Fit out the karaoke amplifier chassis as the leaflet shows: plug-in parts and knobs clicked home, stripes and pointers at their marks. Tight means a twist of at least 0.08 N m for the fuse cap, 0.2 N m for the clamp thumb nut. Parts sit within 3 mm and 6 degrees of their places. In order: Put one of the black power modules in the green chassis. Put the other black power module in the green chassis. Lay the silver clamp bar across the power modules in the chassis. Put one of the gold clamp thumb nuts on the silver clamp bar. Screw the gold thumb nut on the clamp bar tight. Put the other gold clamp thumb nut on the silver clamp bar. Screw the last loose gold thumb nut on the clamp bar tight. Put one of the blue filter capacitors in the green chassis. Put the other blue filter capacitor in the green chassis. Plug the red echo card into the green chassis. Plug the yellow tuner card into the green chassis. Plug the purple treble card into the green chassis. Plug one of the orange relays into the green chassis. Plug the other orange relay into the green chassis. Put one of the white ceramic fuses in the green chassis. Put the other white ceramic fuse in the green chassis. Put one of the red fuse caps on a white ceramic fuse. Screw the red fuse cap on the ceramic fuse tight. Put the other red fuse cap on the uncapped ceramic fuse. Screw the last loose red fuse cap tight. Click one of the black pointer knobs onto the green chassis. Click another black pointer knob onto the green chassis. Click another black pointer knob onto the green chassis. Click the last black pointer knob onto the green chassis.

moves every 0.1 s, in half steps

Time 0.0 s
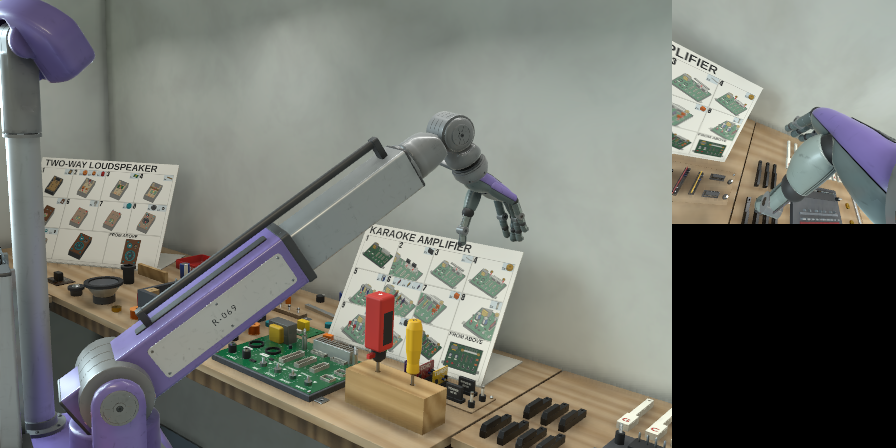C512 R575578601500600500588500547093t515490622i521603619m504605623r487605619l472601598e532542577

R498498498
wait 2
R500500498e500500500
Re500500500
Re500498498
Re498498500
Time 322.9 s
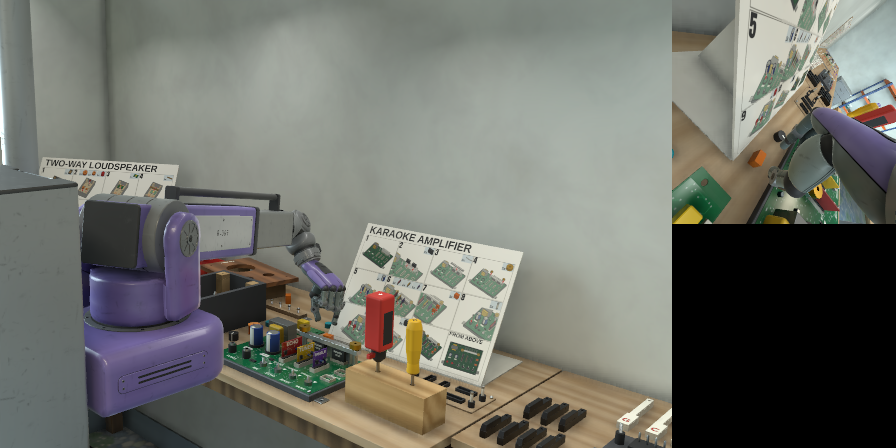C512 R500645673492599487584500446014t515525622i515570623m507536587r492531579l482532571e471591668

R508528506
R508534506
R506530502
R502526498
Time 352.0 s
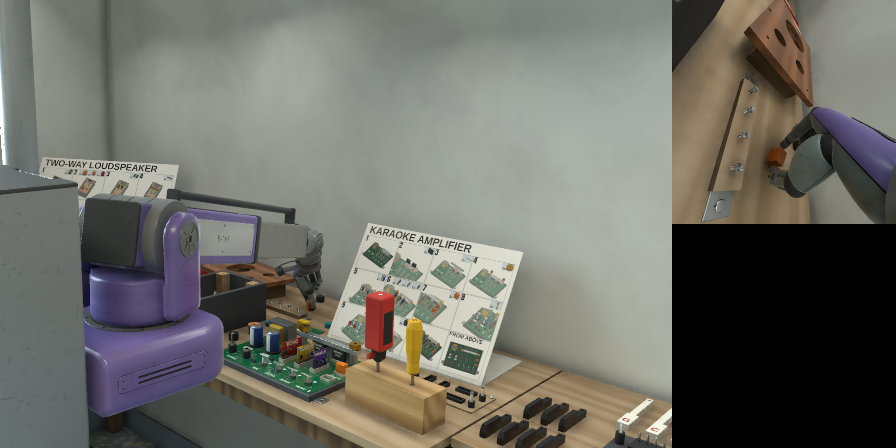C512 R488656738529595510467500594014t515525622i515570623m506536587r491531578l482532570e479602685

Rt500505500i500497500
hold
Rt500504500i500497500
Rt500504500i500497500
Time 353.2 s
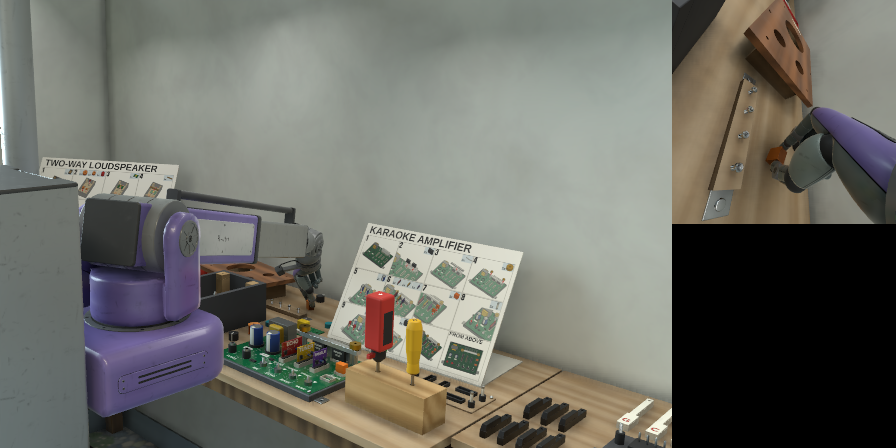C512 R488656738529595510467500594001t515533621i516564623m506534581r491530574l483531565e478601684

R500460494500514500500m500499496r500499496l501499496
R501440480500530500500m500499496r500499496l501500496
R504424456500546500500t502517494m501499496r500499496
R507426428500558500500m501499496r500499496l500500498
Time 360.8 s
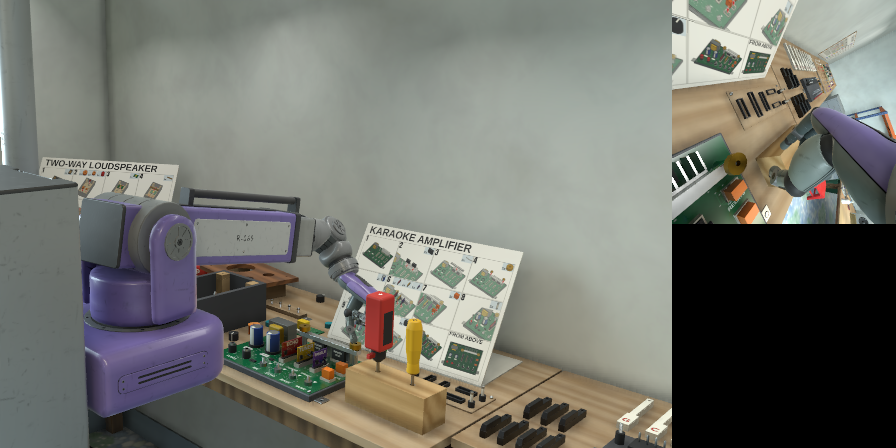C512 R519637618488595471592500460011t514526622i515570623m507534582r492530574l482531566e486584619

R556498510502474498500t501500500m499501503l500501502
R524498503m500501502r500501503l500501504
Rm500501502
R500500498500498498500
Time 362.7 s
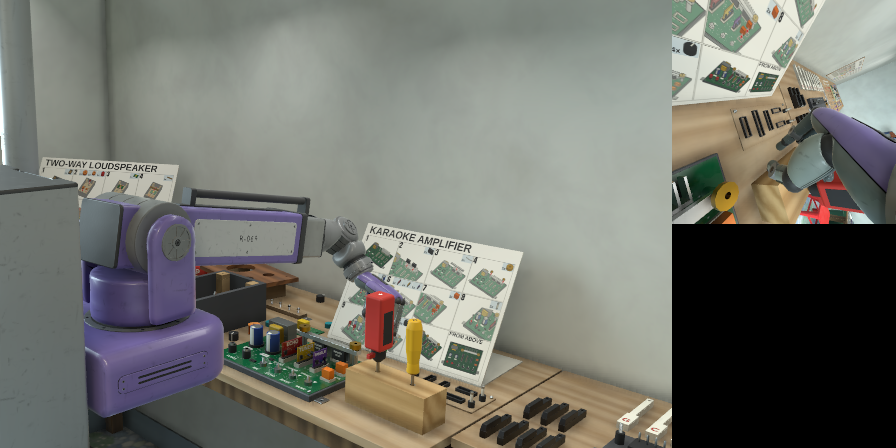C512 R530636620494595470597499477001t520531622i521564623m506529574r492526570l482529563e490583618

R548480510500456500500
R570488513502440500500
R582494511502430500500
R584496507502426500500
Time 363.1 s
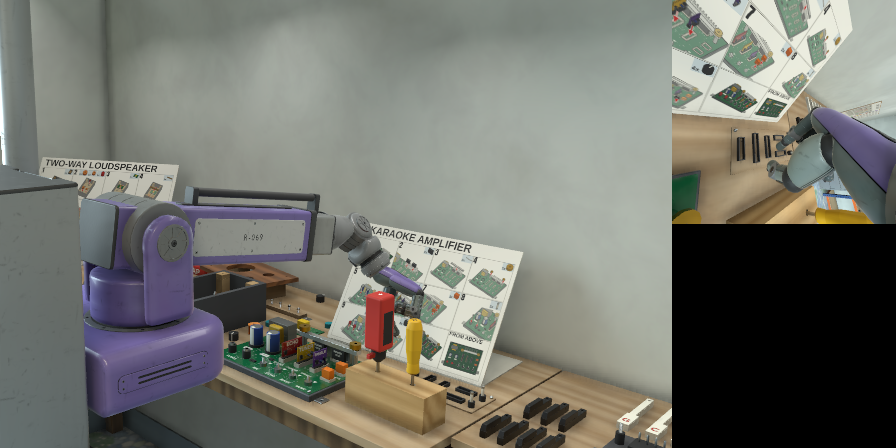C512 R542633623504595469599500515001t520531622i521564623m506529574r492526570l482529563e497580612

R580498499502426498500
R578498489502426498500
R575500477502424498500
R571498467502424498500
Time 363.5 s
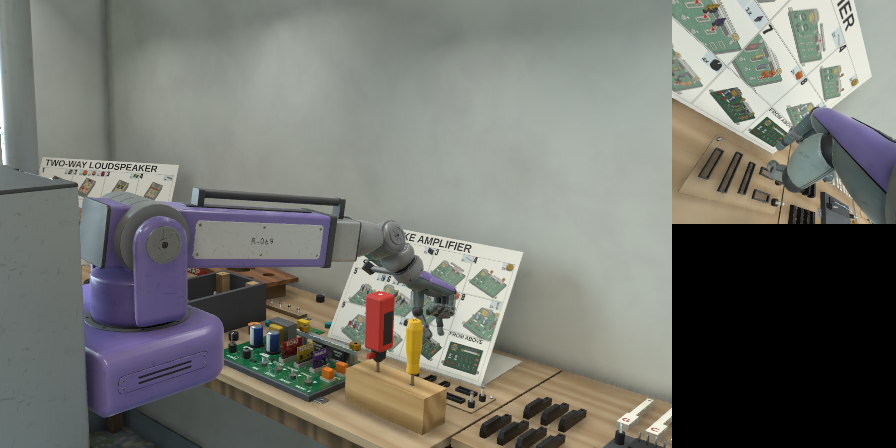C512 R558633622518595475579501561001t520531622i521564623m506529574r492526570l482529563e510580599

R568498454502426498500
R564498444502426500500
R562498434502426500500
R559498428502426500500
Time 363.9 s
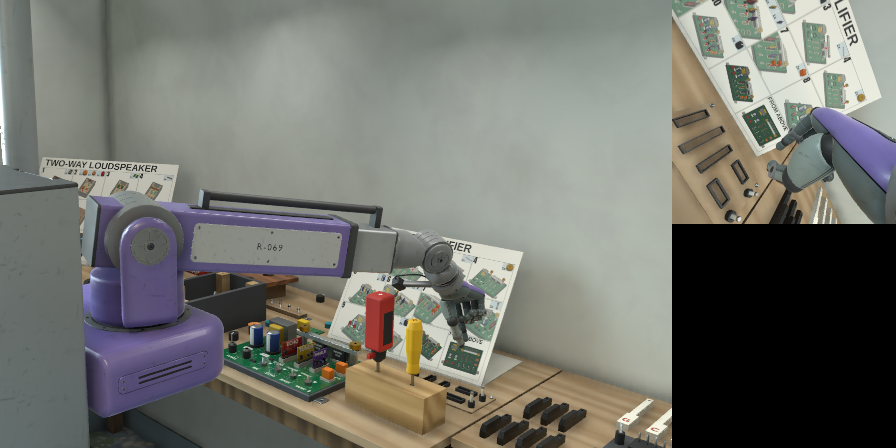C512 R572633612528595487538501592001t520531622i521564623m506529574r492526570l482529563e528581580

R553504426502430500500
R546512432502436500500
R530532455502460500500
R511544480
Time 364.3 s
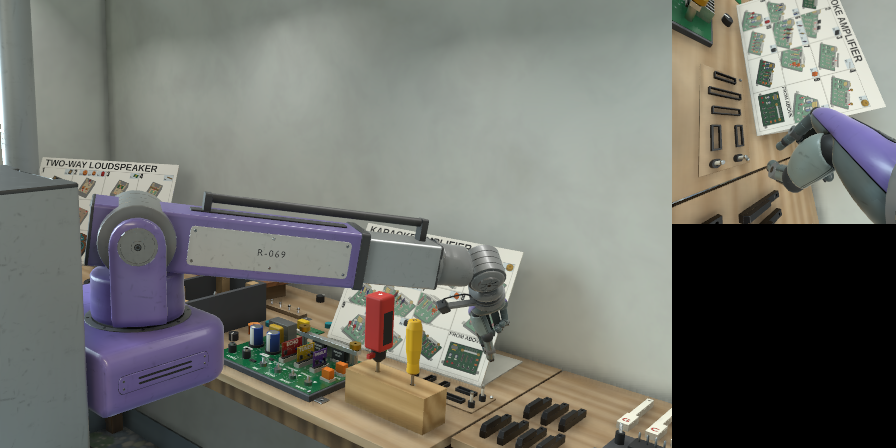C512 R581636600531595501498500600001t520531622i521564623m506529574r492526570l482529563e545583565

R500538496
R498518500500500500500
hold
R498500500
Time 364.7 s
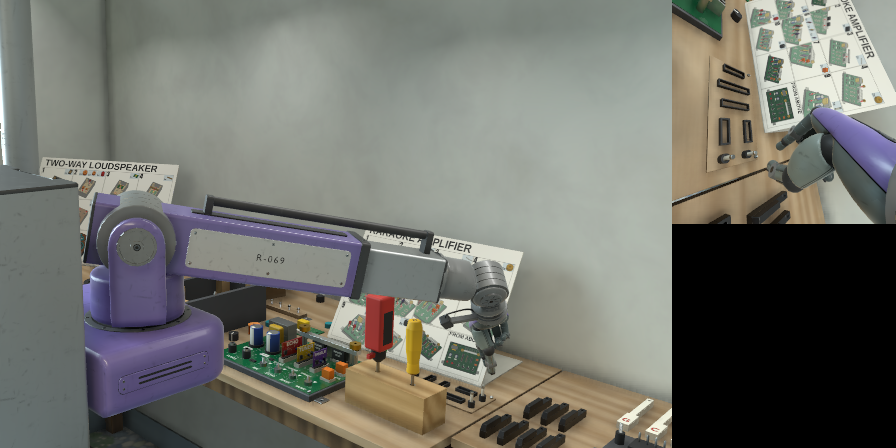C512 R581641599531595501497500600001t520531622i521564623m506529574r492526570l482529563e546588565

hold
R500500498
R500500498
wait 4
R498498500
hold
R498498500
hold
hold
R492512500
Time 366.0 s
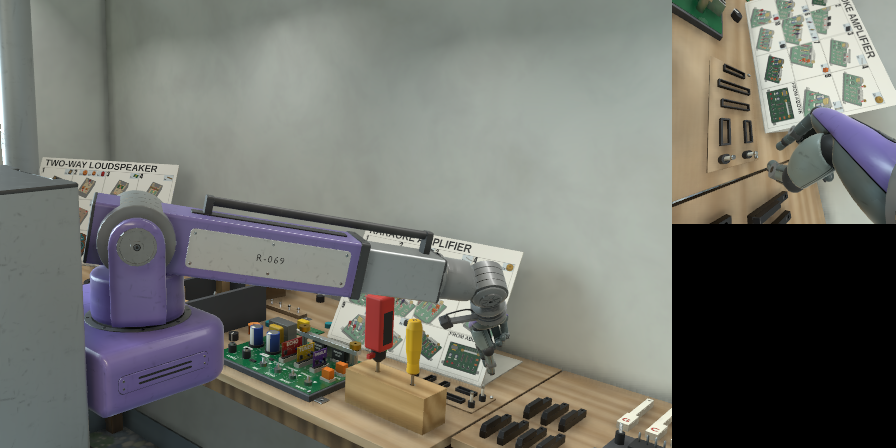C512 R581642599531595501497500600001t520531622i521564623m506529574r492526570l482529563e546588565

R486526501
R488532502
R492528500
R496528498
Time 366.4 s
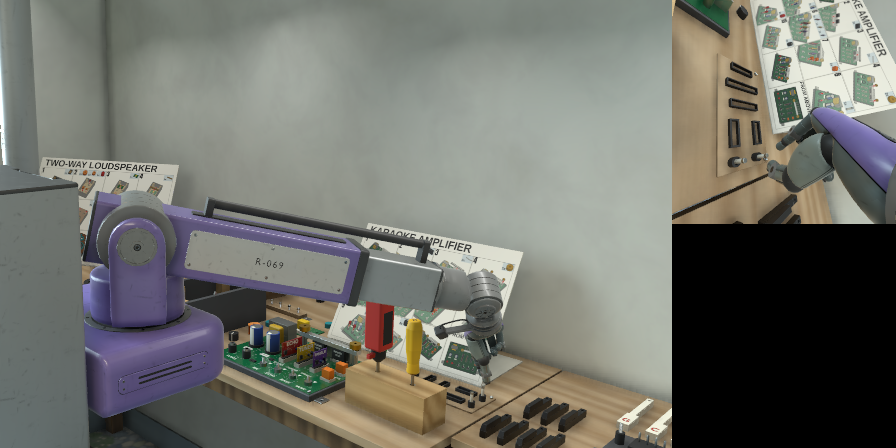C512 R579647600531595501497500600001t520531622i521564623m506529574r492526570l482529563e544593565

R498530498
R500524500
R500516500
R498508500
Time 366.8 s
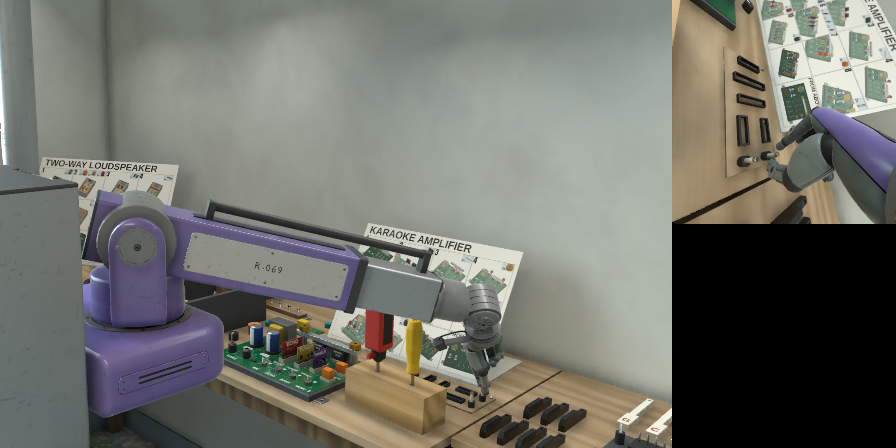C512 R579652600531595501497500600001t520531622i521564623m506529574r492526570l482529563e544597565

hold
hold
hold
Rt500507500i501493498
hold
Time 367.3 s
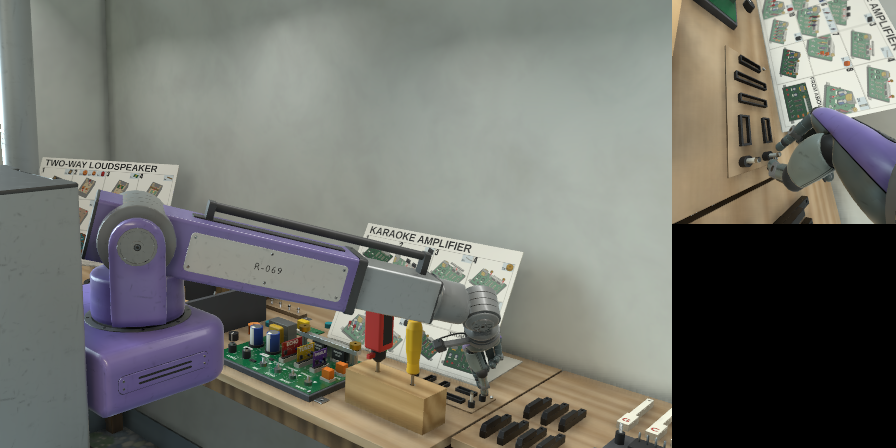C512 R578653600531595501497500600000t520534622i521560622m506529574r492526570l482529563e544597565

Rt500508500i500493498
Rt500506500i499493498
Ri499493498
Rt500506499i499493498
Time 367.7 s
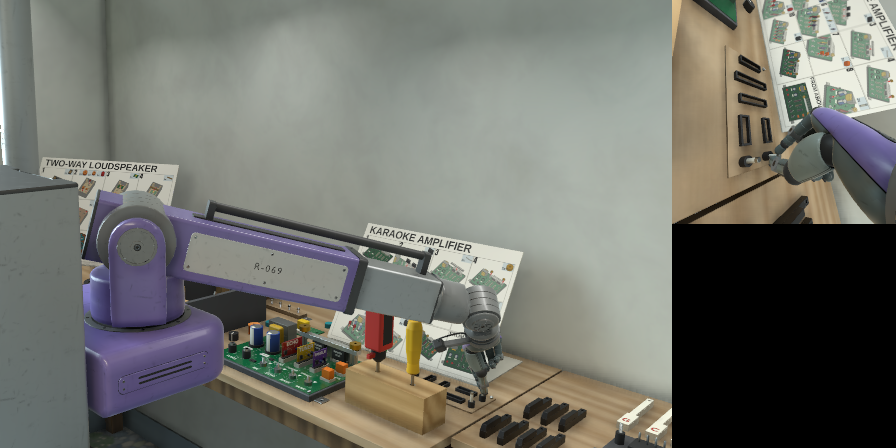C512 R578653600531595501497500600000t520538623i521555621m506529574r492526570l482529563e544597565

Rt501509497
Rt500510496i500494498
Rt501510496
Rt502510496
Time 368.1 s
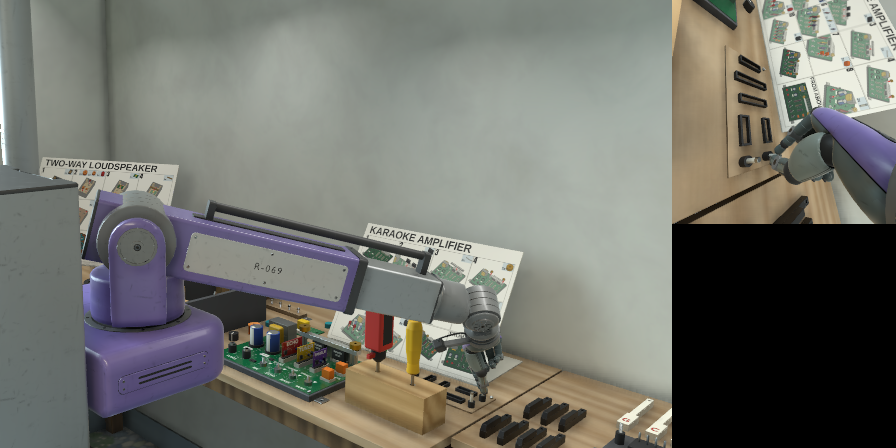C512 R578653600531595501497500600000t520540622i521556621m506529574r492526570l482529563e544597565

Rt502511496
hold
hold
R500496500
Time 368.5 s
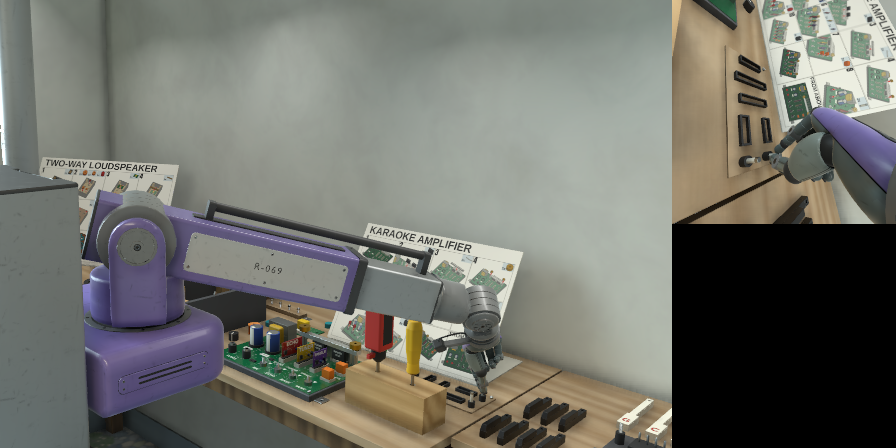C512 R578653600531595501497500600000t520541622i522556621m506529574r492526570l482529563e544597565

R500494500
R500484498
R500472498
R498448500
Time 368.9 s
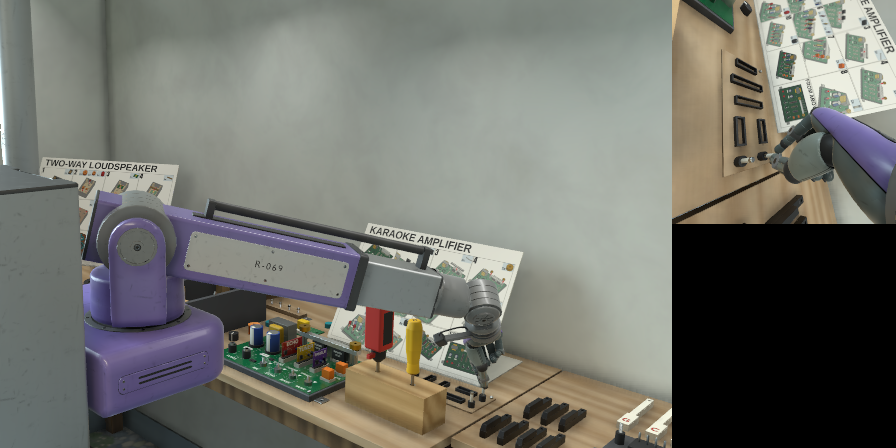C512 R579650600531595501497500600000t520541622i522557621m506529574r492526570l482529563e544595565

R498422500
R498390500500506500500
R496366500500514500500
R486354505500522500500
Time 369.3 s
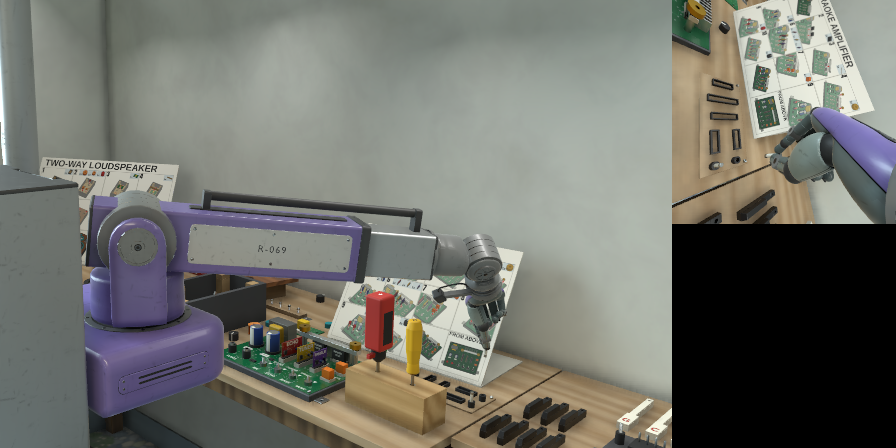C512 R578626600531595499503500600000t520541622i522557621m506529574r492526570l482529563e542578565

R474352513498530500500
R461358523498534500500
R451364532500536500500
R436374548500536500500
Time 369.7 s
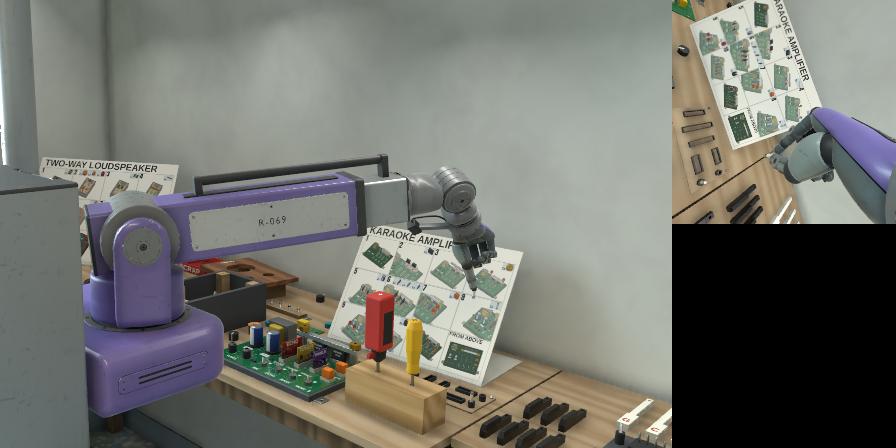C512 R571601604530595492523501597000t520541622i522557621m506529574r492526570l482529563e530554571

R426386565498538500500
R413408581498538500500
R403428589500538500500
R391450590500536500500
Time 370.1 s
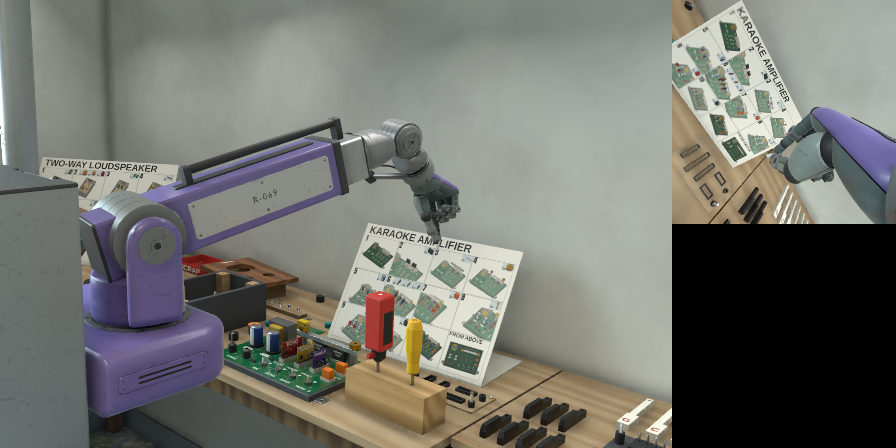C512 R552581621526595483551502586000t520541622i522557621m506529574r492526570l482529563e511539587

R383462586500534500500
R377476580500530502500
R373484574500530502500
R368490567500530502500
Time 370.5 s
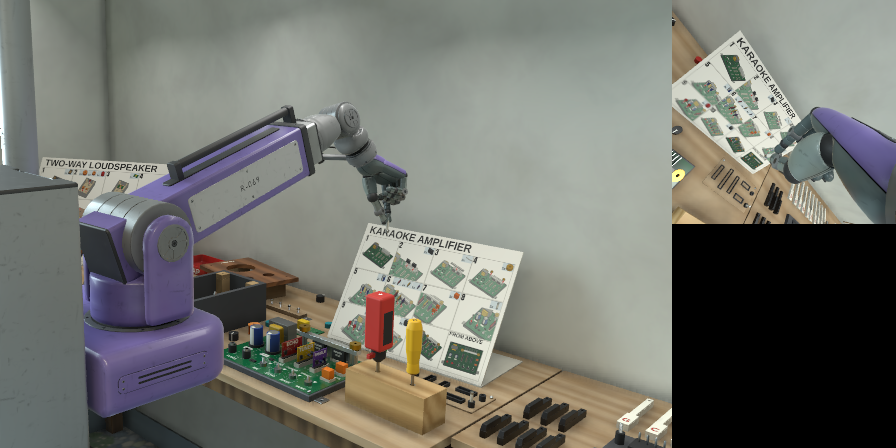C512 R527576637522595477568502573000t520541622i522557621m506529574r492526570l482529563e488534605

R364496561500528502500
R362502555500528502500
R360506553498528502500
R358514547498528504500
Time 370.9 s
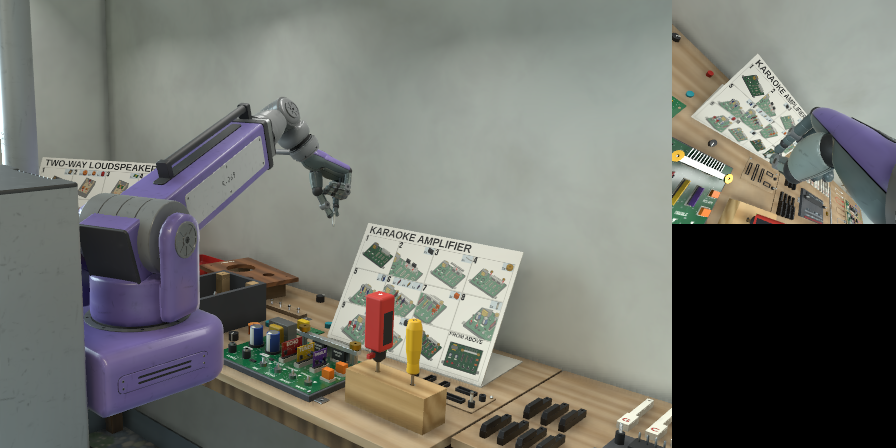C512 R498576648517595473581502558000t520541622i522557621m506529574r492526570l482529563e464534619

R360522541500528504500
R363534533500530504500
R361544525498532504500
R369562513498532504500
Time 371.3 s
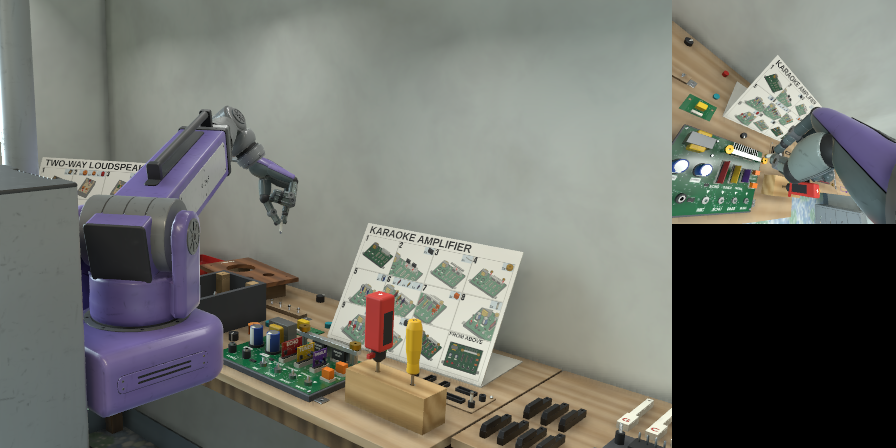C512 R470584655510595470592502540000t520541622i522557621m506529574r492526570l482529563e441539630

R382580504500532504500
R400600484500532504500
R421616469498532504500
R447632466498534506500
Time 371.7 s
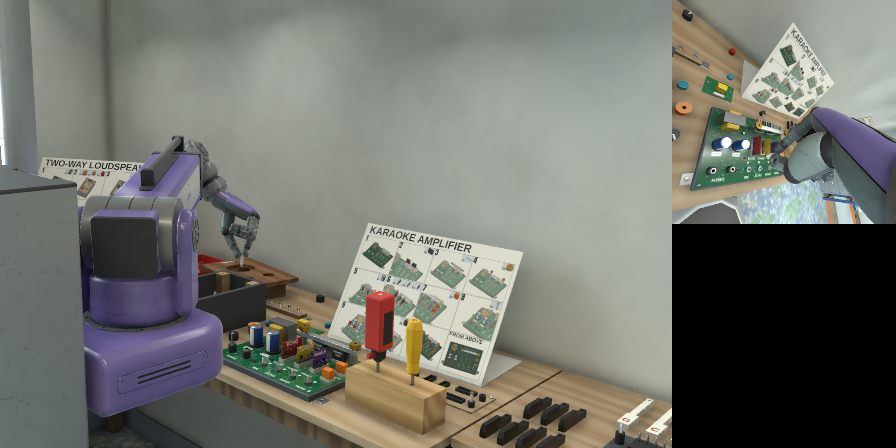C512 R451605652503595469598503518000t520541622i522557621m506529574r492526570l482529563e424554634

R467642475500532506500
R487644486500524504500
R496638492500514502500
R500614496500506502500
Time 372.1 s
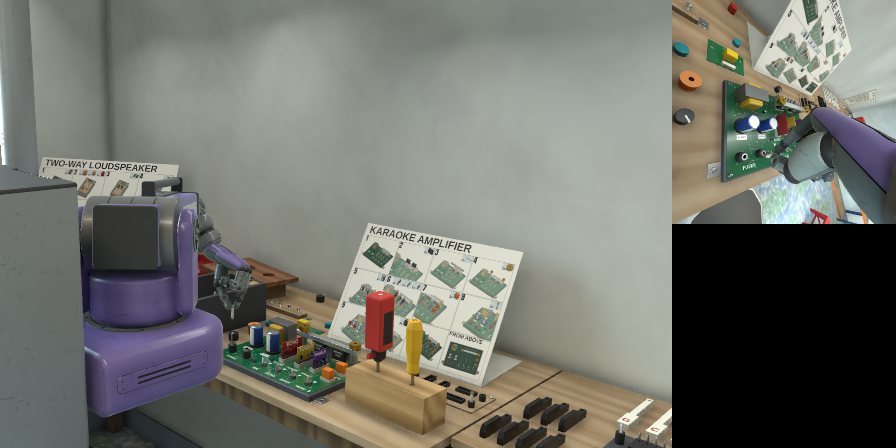C512 R447630649497595468600504504000t520541622i522557621m506529574r492526570l482529563e422577635

R500584498
R500546500
R502520498
R502504498
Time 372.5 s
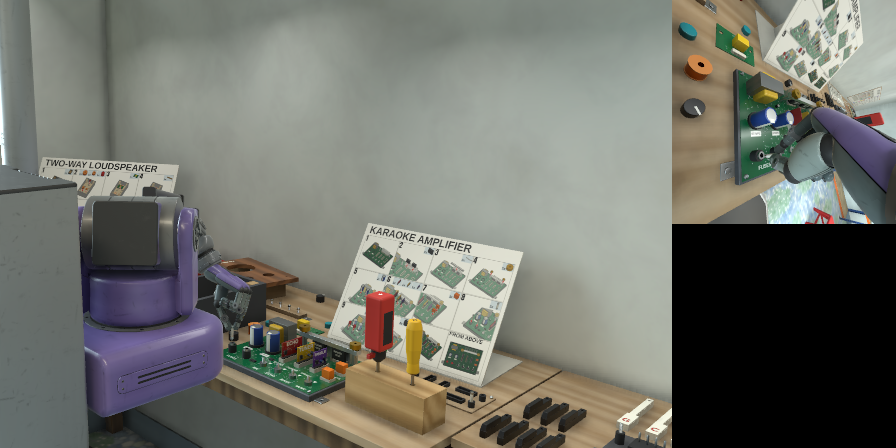C512 R447642649497595468600505503000t520541622i522557621m506529574r492526570l482529563e422587636

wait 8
R502500498
hold
hold
hold
R500500498502500498500
R498502500506500496500
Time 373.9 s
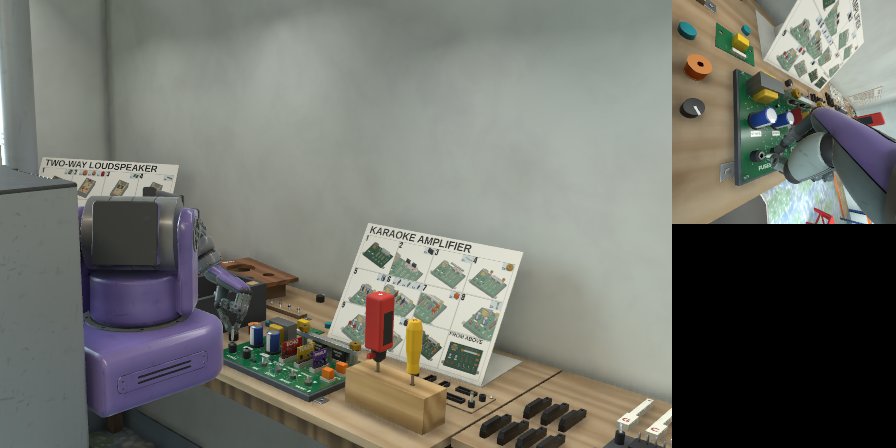C512 R447643649497595469600504503000t520541622i522557621m506529574r492526570l482529563e423587635

R498504500508500494500
R498506500506500494500
R500506498504500496500
R502504496502500498500
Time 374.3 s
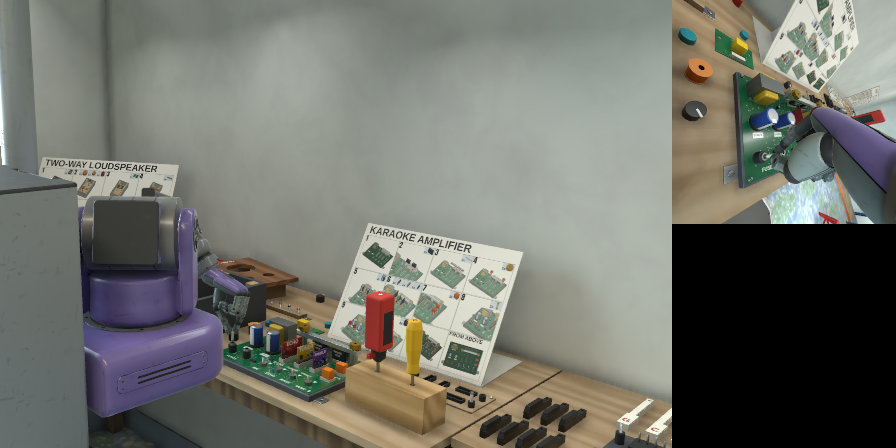C512 R447644649500596473600501503000t520541622i522557621m506529574r492526570l482529563e421589634

R504502496
R504502496
hold
R502500496
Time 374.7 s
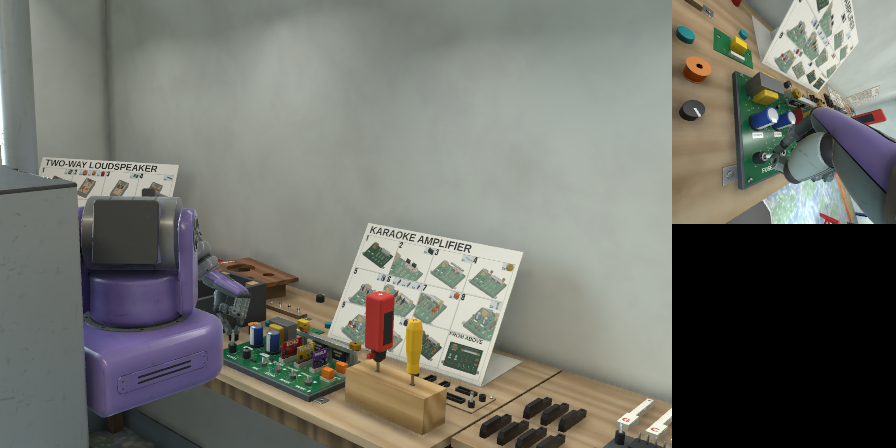C512 R448645649501596473600500503000t520541622i522557621m506529574r492526570l482529563e421589633

R500502498
R500502500
hold
hold
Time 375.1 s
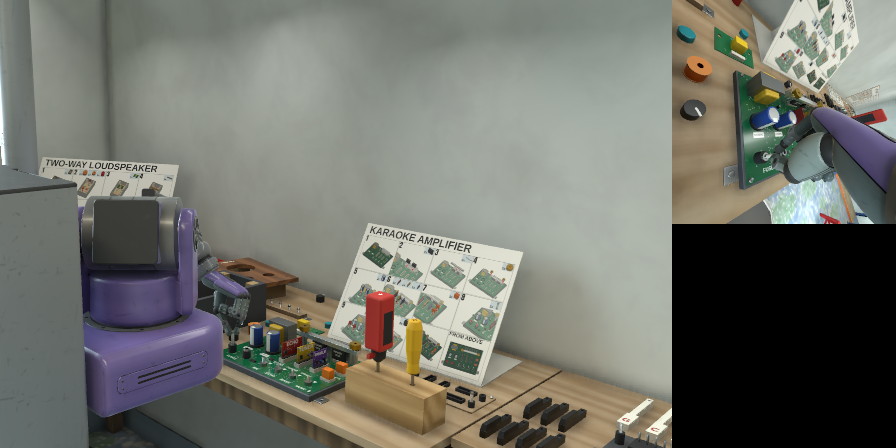C512 R447645649501596473600500503000t520541622i522557621m506529574r492526570l482529563e421590633

hold
hold
R500500498
R500502498
R500504498
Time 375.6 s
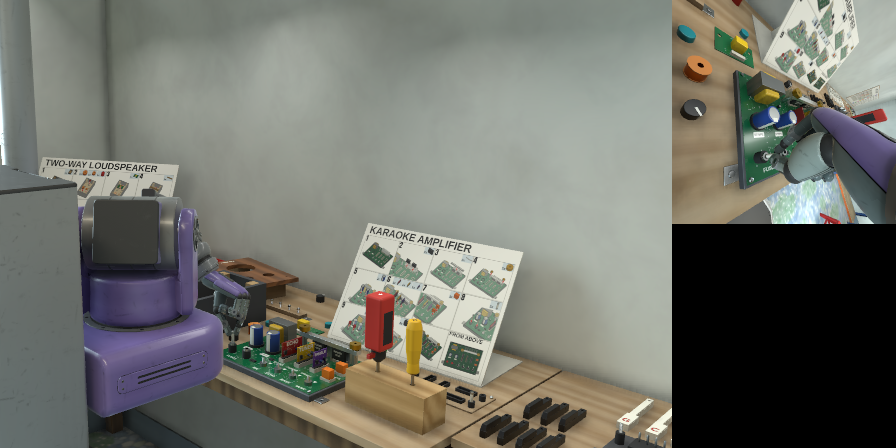C512 R447645649501596473600500503000t520541622i522557621m506529574r492526570l482529563e421590633

R502506500
R502506498
R502508498
R500510498
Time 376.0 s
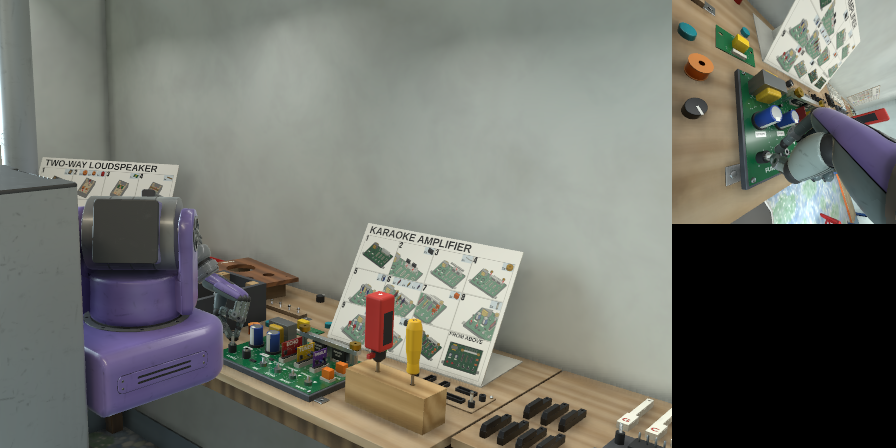C512 R447647649501596473600500503000t520541622i522557621m506529574r492526570l482529563e421591633

R500510498
R502510498
R502508498
hold
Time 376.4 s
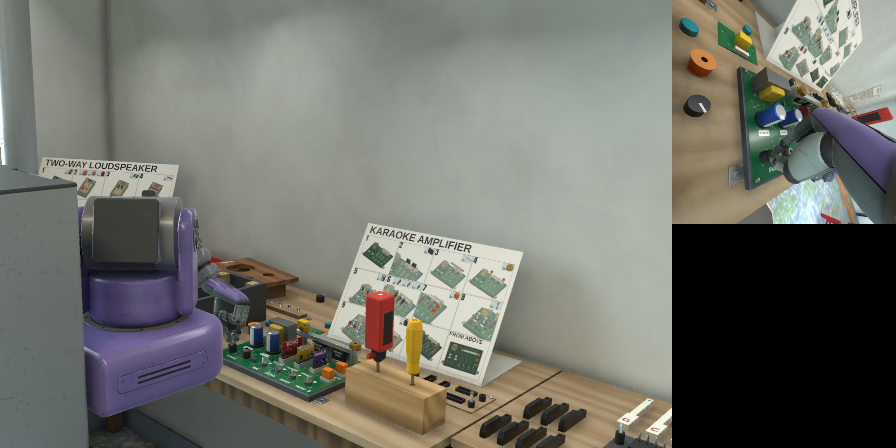C512 R447649649501596473600500503000t521541622i522557621m506529574r492526570l482529563e421593634

R502498498t499500499
hold
Rt498502498
R500498498t499505498
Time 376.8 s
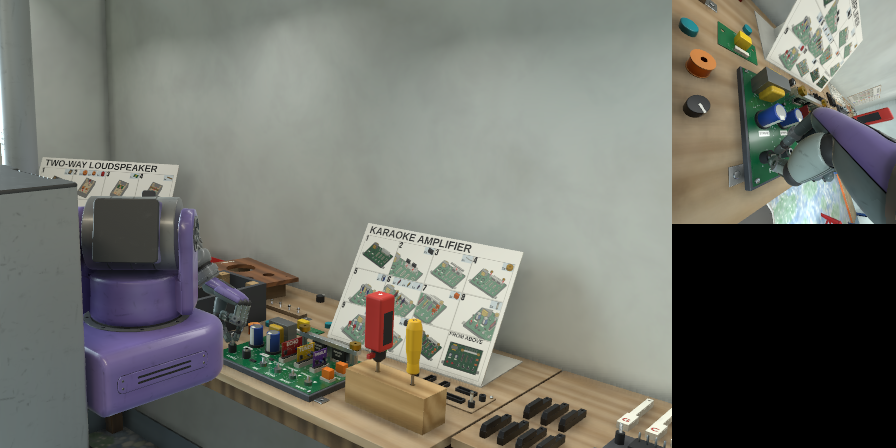C512 R448649649501596473600500503000t520538622i522555621m506529574r492526570l482529563e421593634

Rt501508497
Rt502511497
Rt503501498i500505501
Rt503494499i499503500
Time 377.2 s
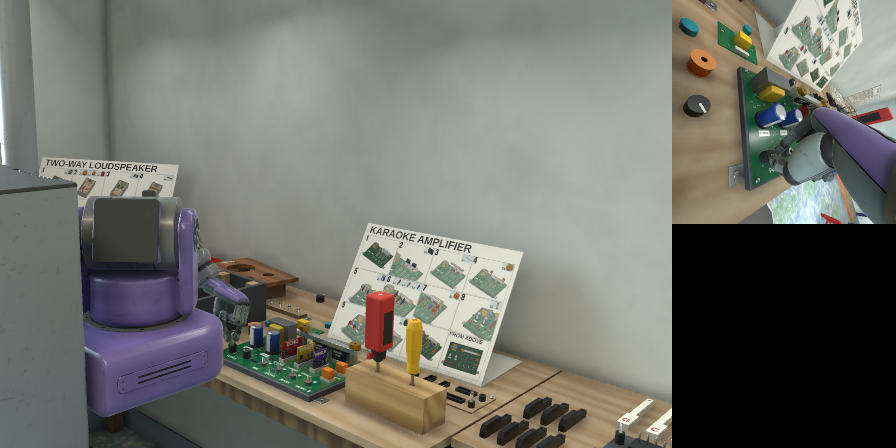C512 R447649649501596473600500503000t521540622i522557621m506529574r492526570l482529563e421593634

Rt503494499i499503500
Rt500491500i499503500
Rt498496501i500504501
Rt497498501i500500501
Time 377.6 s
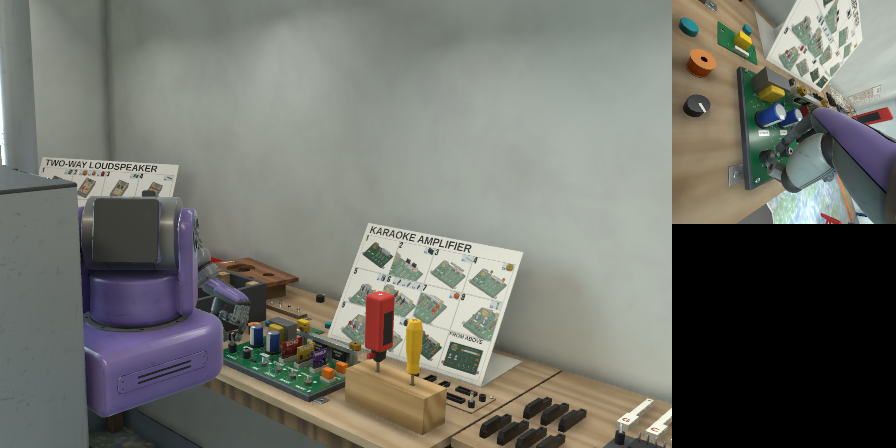C512 R447649649501596473600500503000t523532621i521561622m506529574r492526570l482529563e421593634

Ri500498500
Ri501500500
Ri500503501
Rt499500501i500502501
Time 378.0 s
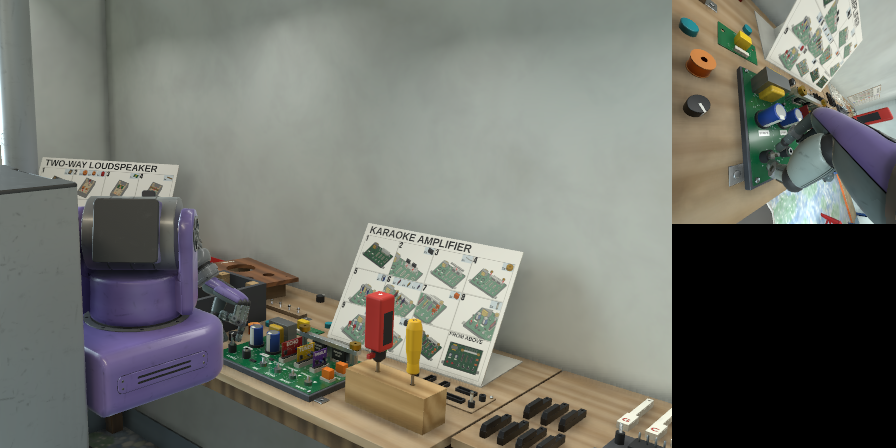C512 R447649649501596473600500503000t521531622i521562623m506529574r492526570l482529563e421593634

Ri500501500
Ri500501500
hold
Ri500502500
R502496498
R502492500
R502480500500498500500
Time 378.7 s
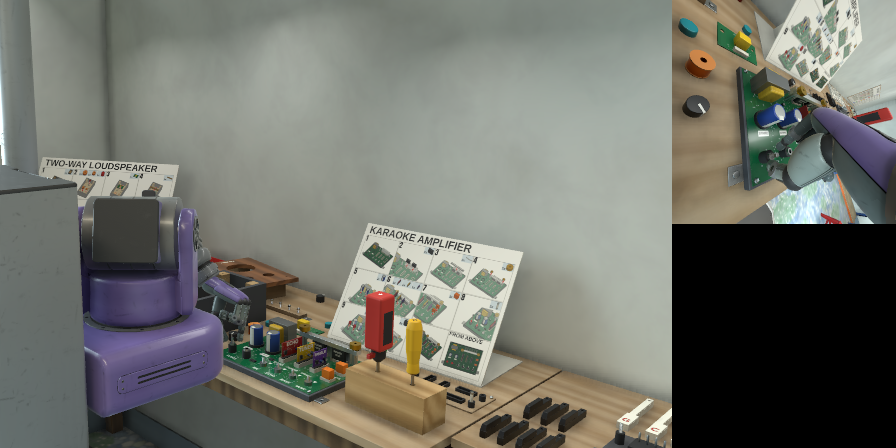C512 R448648649501596473600500503000t520531623i521564623m506529574r492526570l482529563e421592634

R502462502500494500500
R512440508500486500500
R529422523500476500500
R551418538500468500500
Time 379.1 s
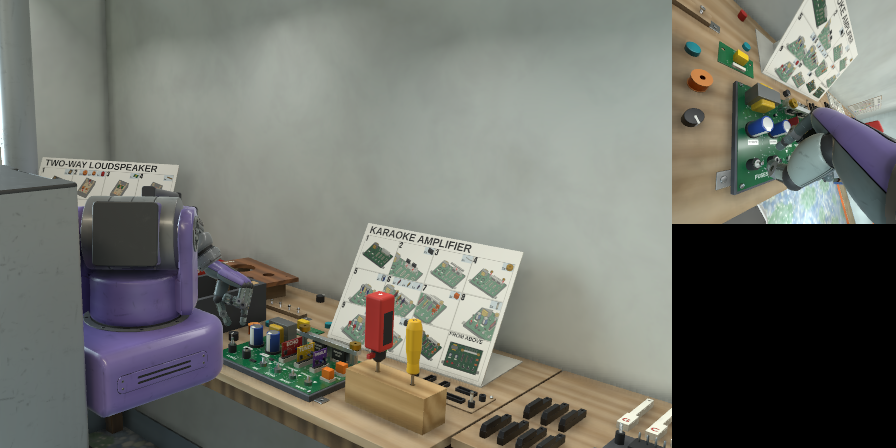C512 R450637652503596473599500513000t520531623i521564623m506529574r492526570l482529563e423583633

R570432553500466500500
R588450557500464498500
R602464546500464498500
R611472524500466498500
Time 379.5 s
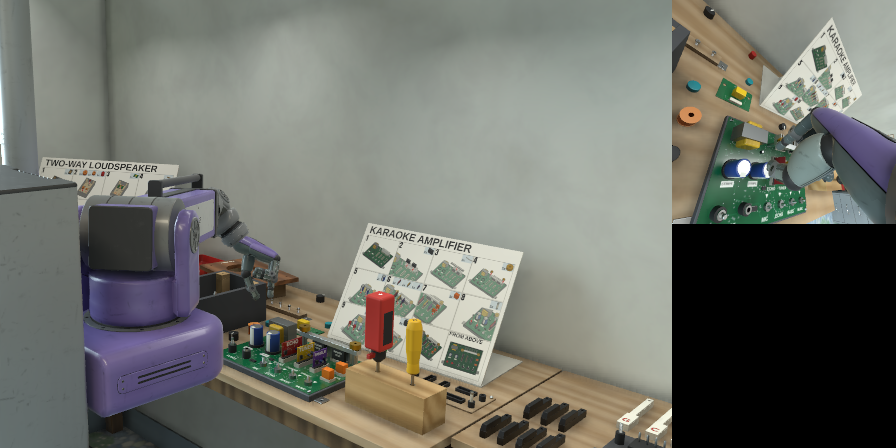C512 R464627661509596474594501533000t520531623i521564623m506529574r492526570l482529563e435574636

R618478504500466498500
R620484490502466498500
R621490480502468498500
R621494470502470498500
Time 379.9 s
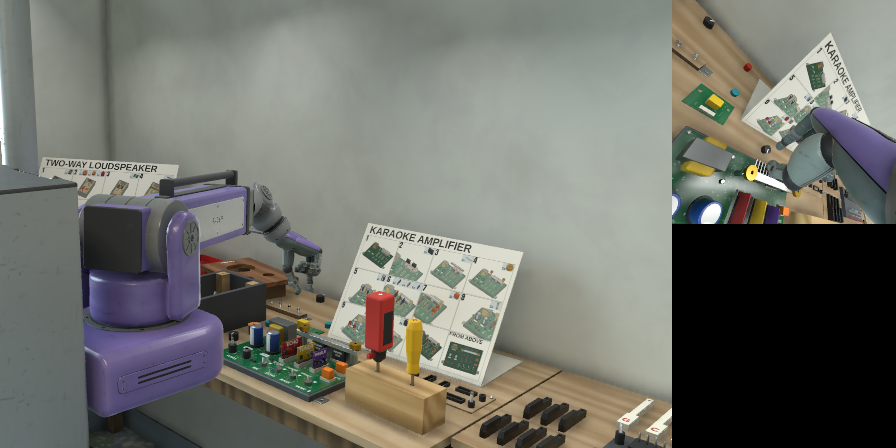C512 R487623662514596476584501554000t520531623i521564623m506529574r492526570l482529563e455572630

R619496464502470498500
R616496456500470498500
R614498450500470498500
R612500444502470498500
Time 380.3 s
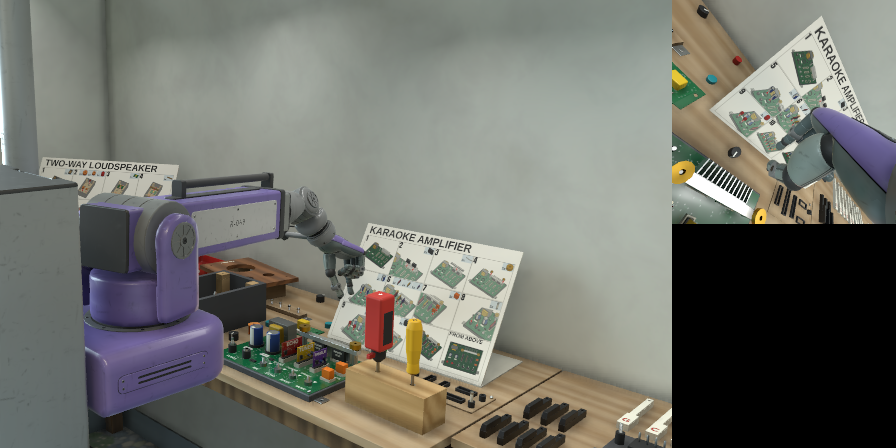C512 R513623654520596480569501572000t520531623i521564623m506529574r492526570l482529563e475571619

R610500440502470498500
R608498436500470498500
R604498434500472498500
R601498428500470498500
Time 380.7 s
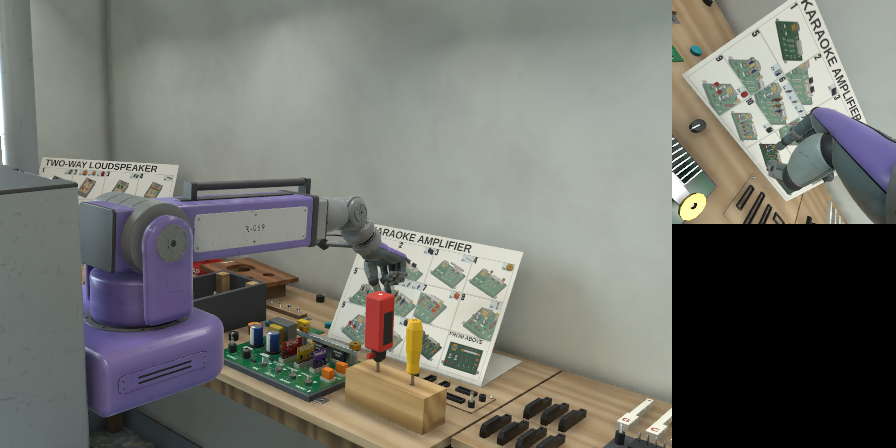C512 R535623642524596484553501585000t520531623i521564623m506529574r492526570l482529563e495571605

R597500421500468498500
R589500413500466498500
R581500407500466498500
R572498399500462498500
